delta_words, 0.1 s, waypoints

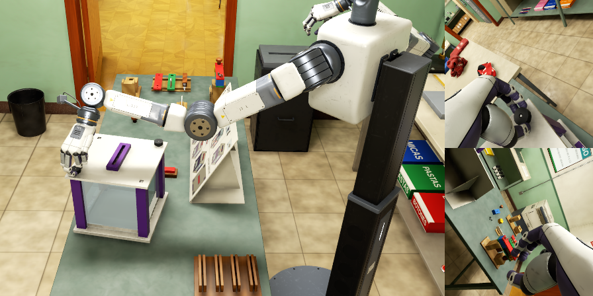R 398 710 1979, -25 90 36, -95 -15 -28, 22, tips 15 28 124, 24 65 125, 6 66 125, -10 41 66, -21 39 59. L -390 893 1232, 0 100 0, 36 0 93, 21, tips 15 -28 124, 24 -65 126, 6 -64 125, -10 -41 59, -21 -40 53. Base. Camera 1134, 3 54 84, 100 -5 0

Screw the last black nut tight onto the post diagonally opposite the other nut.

R right 0 tipaway 0 open 1t500499500i500500500m500501500r500500500l500500500 L right 0 cw 39 close 15t501490498i499508498m500503499r500500499l500498498 B500500499
